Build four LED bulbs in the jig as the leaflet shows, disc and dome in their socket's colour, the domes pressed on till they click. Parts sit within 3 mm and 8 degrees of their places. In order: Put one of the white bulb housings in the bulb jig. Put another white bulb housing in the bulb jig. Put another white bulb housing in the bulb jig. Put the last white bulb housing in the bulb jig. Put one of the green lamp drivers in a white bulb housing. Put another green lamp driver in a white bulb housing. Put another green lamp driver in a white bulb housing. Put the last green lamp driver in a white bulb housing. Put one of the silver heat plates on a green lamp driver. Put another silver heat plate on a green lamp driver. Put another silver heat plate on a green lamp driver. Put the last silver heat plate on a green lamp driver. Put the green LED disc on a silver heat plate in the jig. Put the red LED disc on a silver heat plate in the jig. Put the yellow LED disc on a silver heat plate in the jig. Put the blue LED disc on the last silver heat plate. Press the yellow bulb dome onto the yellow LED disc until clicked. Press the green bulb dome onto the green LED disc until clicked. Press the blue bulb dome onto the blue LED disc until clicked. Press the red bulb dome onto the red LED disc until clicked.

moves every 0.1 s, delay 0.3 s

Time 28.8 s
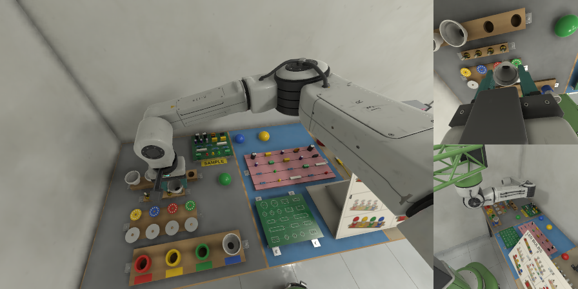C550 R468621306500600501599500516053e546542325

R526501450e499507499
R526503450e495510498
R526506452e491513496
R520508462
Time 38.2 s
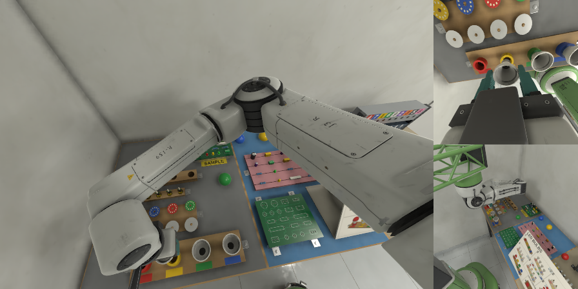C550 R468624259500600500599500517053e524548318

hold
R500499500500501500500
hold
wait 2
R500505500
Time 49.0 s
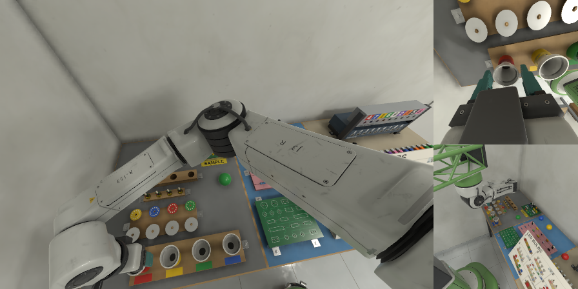C550 R446636255500600500599500516063e507554306

R500479502
R497478516
R493485532500500500460
R490491543500500500460
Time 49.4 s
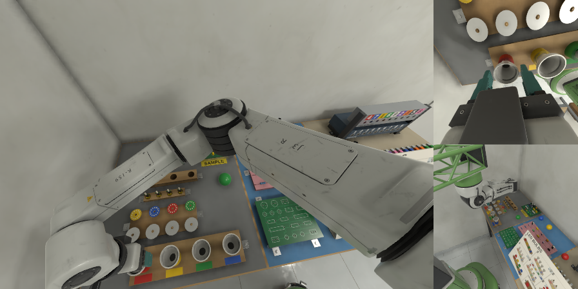C550 R446632255500600500599500516063e507553307

R489497546500500500460
R489501548
R489503549
R489504549501500500460
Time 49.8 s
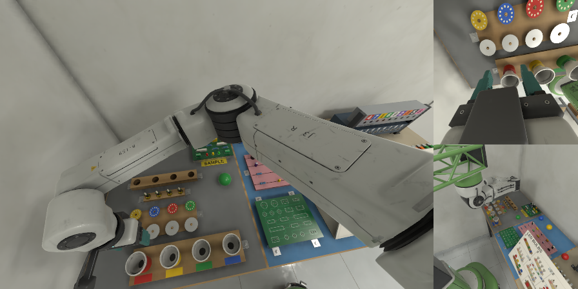C550 R443627269500600499599500516063e511548311

R489506549501500500467
R489508547
R490511544
R493512533
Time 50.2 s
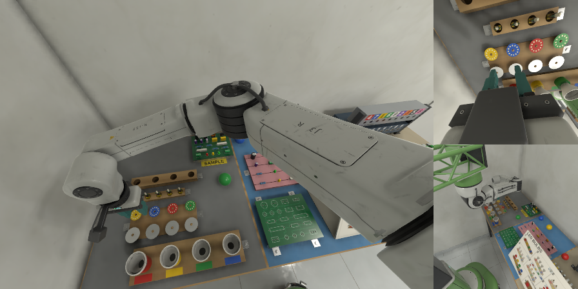C550 R439628290500600500599500516034e514547313

R496512520
R498508509
hold
hold
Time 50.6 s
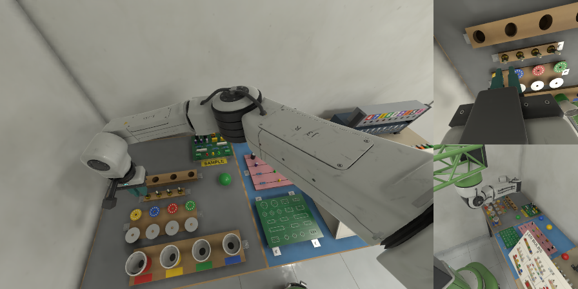C550 R435633306500600500599500516015e514549312

hold
hold
hold
R500505499
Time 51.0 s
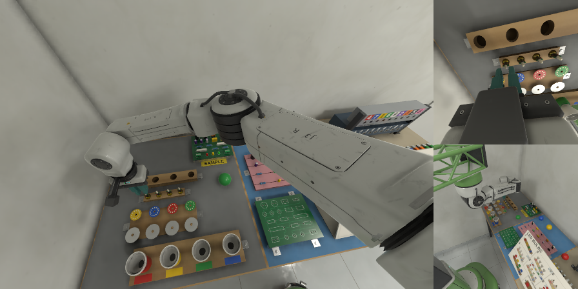C550 R435635307500600500599500516015e513551311

R500512499
R500515499
R500514500
R500508500
hold
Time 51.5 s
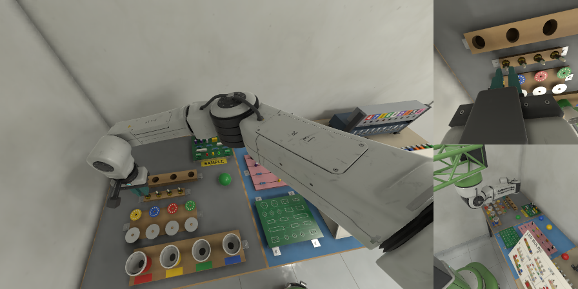C550 R435638307500600500599500516015e513552311

hold
R501500500500500500492
hold
hold
R500499500
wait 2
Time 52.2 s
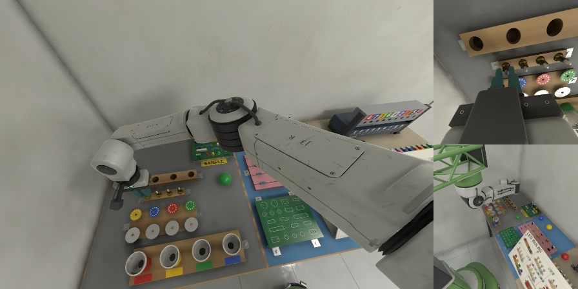C550 R435641307500600500599500516015e512554310

hold
hold
R500490500
R500479499e504492505
R502468492
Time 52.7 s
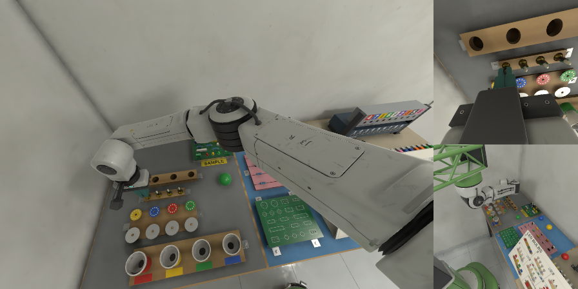C550 R435641307500600500599500516005e512554310

R504464481
R507466468
R510473458
R511480451
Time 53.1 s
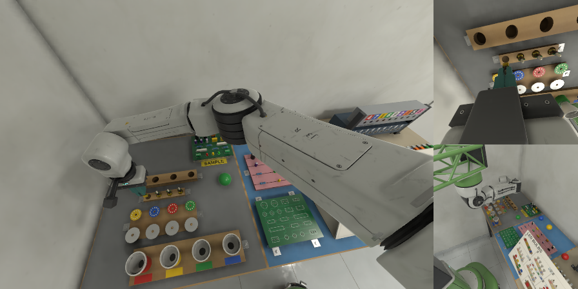C550 R435631305500600500599500516005e514551312

R512486448
R512490447
R512493447
R512495448
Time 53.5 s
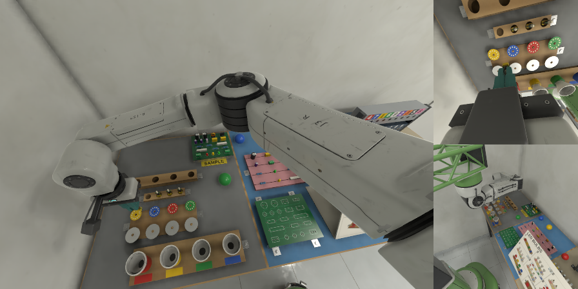C550 R439620287500600501599500516005e515544314

R512498450e486506490
R509502460e488507491
R506505472
R503504486
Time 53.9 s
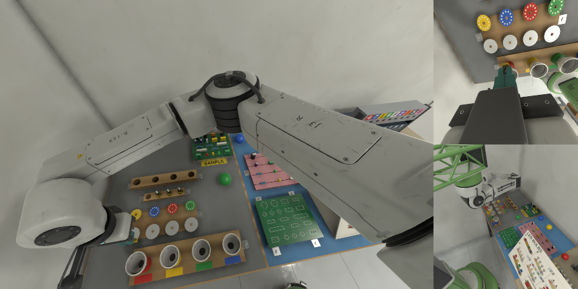C550 R444618264500600501599500516005e511542312

hold
hold
hold
hold
